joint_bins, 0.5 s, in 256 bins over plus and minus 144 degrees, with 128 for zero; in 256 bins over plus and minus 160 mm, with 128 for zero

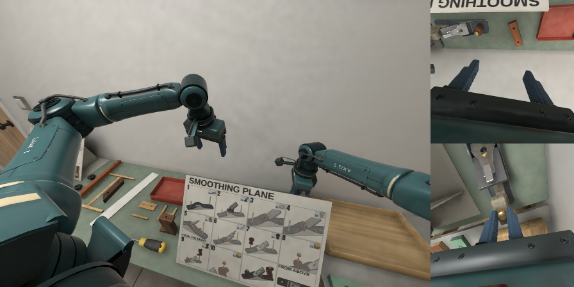R joints 89 3 -111 47 -76 74 -56, 587 -42 126, 0 0 -100, 99 15 0, 17. L joints 107 62 -89 119 88 -89 58, 450 252 332, 34 0 -94, -1 100 0, 81. Torso joints 499. Base. Camera 108 44 599, 74 42 -53, 49 -87 0

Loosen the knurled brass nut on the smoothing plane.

127 128 131 128 125 129 71 0 128 128 128 128 128 128 128 188 128 128 128 128
